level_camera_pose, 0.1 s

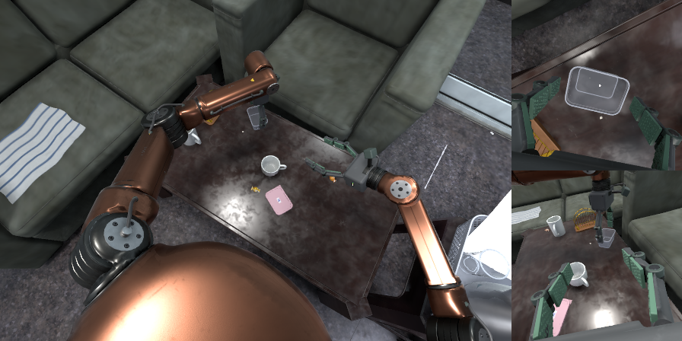R 211 716 343, -65 43 63, 66 -10 74, 89. L 7 877 601, 0 100 0, 31 0 -95, 119. Camera 1366, 0 93 36, 100 0 0
R553679336435543563566490574089 L502719400500600500531500405119

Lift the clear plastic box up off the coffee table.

R555681341439536570575497566090 L502721400500600500531500405089
